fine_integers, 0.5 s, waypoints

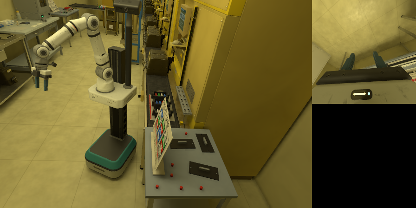R 528 -141 417, 28 0 -96, -1 100 0, 57. Base. Camera 1221 843 1048, -79 -25 -56, -36 93 10
52822,-14068,41679,-188,28625,28,5681,0,0,0

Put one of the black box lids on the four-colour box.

53073,-13843,41583,-184,28645,19,5681,9127,369,1039
